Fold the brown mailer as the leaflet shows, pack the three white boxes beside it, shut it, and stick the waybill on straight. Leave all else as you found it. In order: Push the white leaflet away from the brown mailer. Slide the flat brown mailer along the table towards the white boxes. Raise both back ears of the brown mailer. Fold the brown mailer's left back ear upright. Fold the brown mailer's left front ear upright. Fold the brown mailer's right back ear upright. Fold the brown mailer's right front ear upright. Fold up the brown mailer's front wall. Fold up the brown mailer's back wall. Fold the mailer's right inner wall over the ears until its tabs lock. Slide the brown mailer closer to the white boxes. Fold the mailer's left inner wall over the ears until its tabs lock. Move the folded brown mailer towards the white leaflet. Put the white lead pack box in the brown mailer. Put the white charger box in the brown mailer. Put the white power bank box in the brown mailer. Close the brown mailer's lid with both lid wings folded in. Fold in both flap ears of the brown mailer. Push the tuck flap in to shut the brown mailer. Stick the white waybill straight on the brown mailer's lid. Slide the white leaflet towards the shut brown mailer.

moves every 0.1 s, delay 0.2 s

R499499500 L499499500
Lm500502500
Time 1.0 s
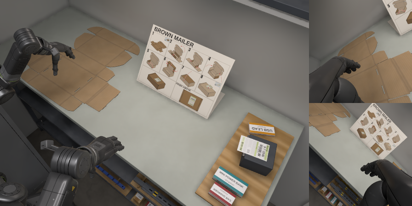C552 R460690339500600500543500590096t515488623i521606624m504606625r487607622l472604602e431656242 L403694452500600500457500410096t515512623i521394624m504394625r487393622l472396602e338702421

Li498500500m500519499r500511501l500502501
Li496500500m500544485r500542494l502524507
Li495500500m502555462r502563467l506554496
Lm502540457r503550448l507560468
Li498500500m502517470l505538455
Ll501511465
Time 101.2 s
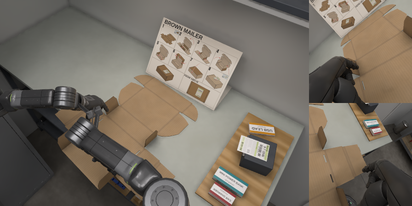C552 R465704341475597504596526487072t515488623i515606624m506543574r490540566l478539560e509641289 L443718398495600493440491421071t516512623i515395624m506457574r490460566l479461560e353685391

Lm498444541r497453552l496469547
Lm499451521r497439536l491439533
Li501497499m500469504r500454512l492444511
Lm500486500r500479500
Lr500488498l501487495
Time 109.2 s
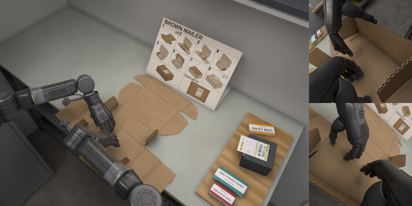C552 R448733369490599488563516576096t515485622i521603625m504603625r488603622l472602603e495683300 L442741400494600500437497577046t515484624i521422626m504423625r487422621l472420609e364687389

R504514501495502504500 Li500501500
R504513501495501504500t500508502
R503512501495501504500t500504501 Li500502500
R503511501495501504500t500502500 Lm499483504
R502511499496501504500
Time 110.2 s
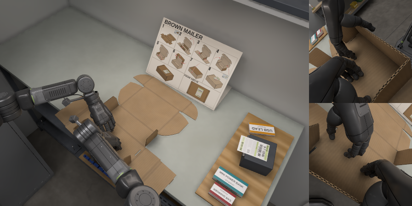C552 R449737370479595478563531571092t515495624i521603625m504601624r488603622l472602603e493685300 L442741400494600500437497577045t515484624i521423626m504423625r487422621l472420609e364687389

hold
Rm500506502
hold
Rm500507501
Rm500508501 Li499501499
L499512499t500502500i499498499m501480503r500498500l500498500
Rm500509501 L500505499m501479504
Rt501500500 L501495499i500497500
Rm500510500 L502478501501499501500i501499501m501480503
Rm500511500 L504461505502499497500
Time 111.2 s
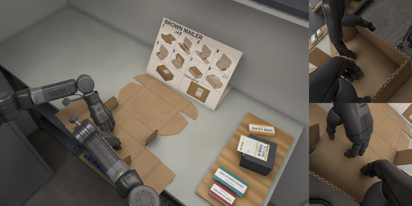C552 R449737370480596478563530572092t515495624i521603625m504601626r488603622l472602603e493685300 L442741400494600500436496577048t515485624i520422625m504422625r487421621l472419609e364687389

R500512497 L505447515504499491500m500509498
Rm500513499 L506447523506500487500m499516497
L506459538511500482500m499515497
Rm500514499 L506473549514500480500e487490504
Rm500514499 L504488550514500482500
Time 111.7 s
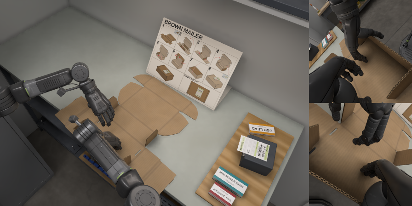C552 R449737370480596478563530572092t516494623i521603625m504600626r488603622l472602603e493685300 L444723404503600505435498576054t515486624i521421626m504413627r487420621l472418609e361681392

Rm500515499 L503494541511500486500
L503499524507500492500
Rm500516499 L502500511
Rm500516498 L502500502501500499500
Rm500517498 L501500500
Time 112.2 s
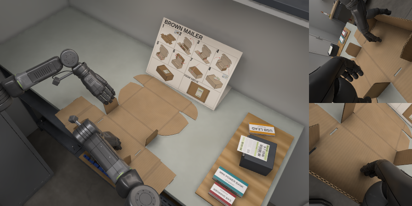C552 R449737370480595478563530571092t516494623i521603625m504601625r488603622l472602603e493685300 L446715424527594523435500576050t515486624i521421626m504420625r487420621l472418609e357679393

hold
Rm501518498
hold
Rm501518498
R501512498496500503500m501519498
Rm501519497
Rt500501500
Rm501520497
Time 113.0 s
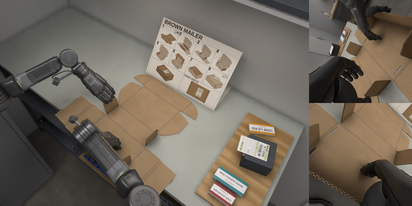C552 R449737370480595478563530571093t516494623i521603625m504601625r488603622l472602603e493685300 L446715425529593524435500576050t515486624i521421626m504420625r487420621l472418609e356679393

L502501501t500499500i500503500m500502500r500502500l501503500
Rm501520497 L503507501t500496500i500505500m500505500r500505500l501506500
Rm501521497 L503515501i500506500
L503520501t500496500i500506500m500505500r500505500l500505500
L503520502t500496500i500506500m500505500r500505500l500505500
Rt501500500 L504520502t500496500i500506500m500505500r500505500l500505500
Rm501521496 L503520502t500496500i500506500m500505500r500505500l500505500
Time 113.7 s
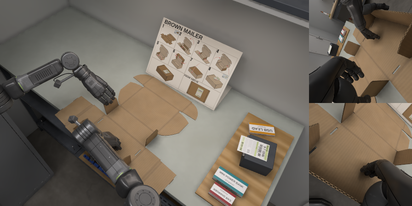C552 R449737369480595478563530571093t515495623i521603625m504602625r488603622l472602603e493685300 L447720425529593524435500576041t515482624i521427626m504425625r487425622l473425609e357681392

L503514501t500496500i500506500m500505500r500505500l500505500
Lt500496500i500506500m500505500r500505500l500505500
Rm501522496 Lt500496500i500506500m500505500r500505500l500505500
Lt500495500i500506500m500505500r500505500l500505500
Lt500495500i500506500m500505500r500505500l500505500
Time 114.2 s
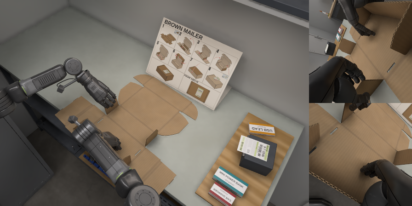C552 R449737369480595478563530571093t515494623i521603625m504602625r488603622l472602603e493685300 L447727425529593524435500576026t515476624i521437626m504433625r487433622l473433609e358684391

Lt500495500i500507500m500505500r500505500l500505500
Lt500495500i500507499m500505500r500505500l500505500
Lt499495500i500506499m500505500r500505500l500505500
Lt499495500m500505500r500505500l500505500
Lt500495500m500505500r500505500l500505500
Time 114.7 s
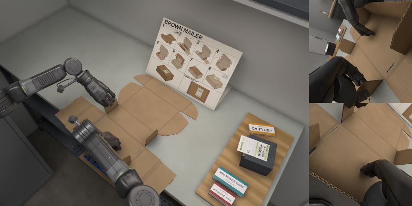C552 R449737369480595478563530571094t515494623i521603625m504602625r488603622l472602603e493685300 L447727425529593524435500576010t516469624i521447626m504441625r487441622l472441609e358684391

Rm501522496 Lt500500499i499500500m500505500r500505500
Lt501488496i499507497m500502498r500506500l500505500
Lt503475490i498514494m501504497
Rm501523495 Lt504465483i498520490m501506496
Lt504468484i499521489
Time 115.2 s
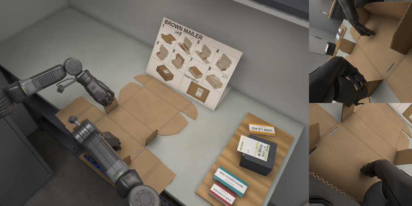C552 R449737369480595478563530571094t515494623i521603625m504602625r488603622l472602603e493685300 L447727425529593524435500576003t515466624i521448626m504448625r487448622l472447609e358684391

Li499524488m500507496r500502500
L498499495500500501500i498524488
L494498488499500502500r501506497
L490498483498500503500m501506497
L488500481497500503500
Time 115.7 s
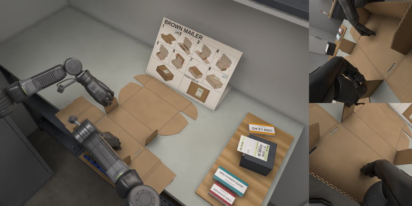C552 R449737369480595478563530571094t515494623i521603625m504603625r488603622l472602603e493685300 L447727425529593524435500576000t516461623i521448626m504450623r487452622l472450609e358684391

L486503481497500504500e481499500
L485506481497500504500
L485510482497500504500
L486513483496500504500
L487517485496500504500
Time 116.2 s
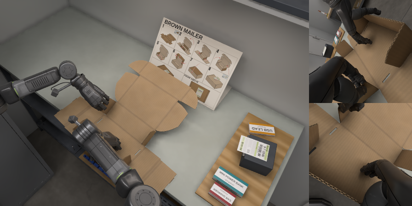C552 R449737369480595478563530571094t515494623i521603625m504602625r488603622l472602603e493685300 L442726417526594523435499576000t514462624i521449625m505451623r487453621l472450609e350684391

L488520486496500504500
L490523488496500504500
L491525490496500504500
L494526493498500502500
Rm500520496 L496525496501500499500
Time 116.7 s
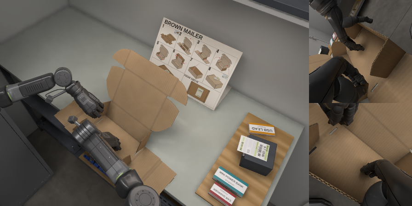C552 R449737369480595478563530571095t515494623i521603625m504604625r488603622l472602603e493685300 L436731410523595520435500576000t514462623i521449625m505451623r487453621l472450609e344686389

Rm500520497 L498519499502500498500
Rt501501500
Rm500519497
Rt502501500
Rm500519497
